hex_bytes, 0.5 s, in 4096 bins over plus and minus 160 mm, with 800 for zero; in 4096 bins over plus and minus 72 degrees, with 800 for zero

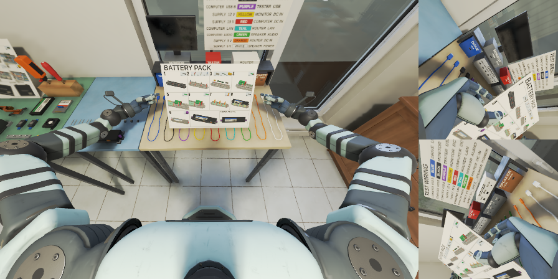R 252 437 502, -94 -30 14, -3 49 87, 18, tips 12 18 104, 13 61 106, 5 37 62, -8 34 55. L -241 430 497, 94 -27 20, 3 -51 -86, 18, tips 12 -18 105, 13 -61 106, 5 -37 63, -8 -34 55. Base. Head 0 58. Camera 608, 0 85 52, 100 0 0

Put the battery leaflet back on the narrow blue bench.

7FA933802803809808C898008008008008008008008008008008008008026CD7FE800800800C75800800800800800800800800800800800800800800800800800
